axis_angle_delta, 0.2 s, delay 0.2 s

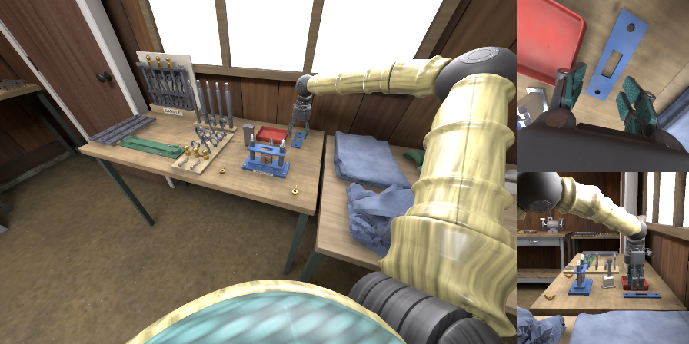R 797 -515 56, 0 0 -100, -52 -85 0, 63. Base. Head -21 42. Camera 128 -31 514, 69 -27 -67, -37 -93 0

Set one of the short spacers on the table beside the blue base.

position: -5.7 6.1 5.6; rotation: 0.01 0.01 1.00 27.3; gripper: 4.4
base: 0.0 0.0 0.0
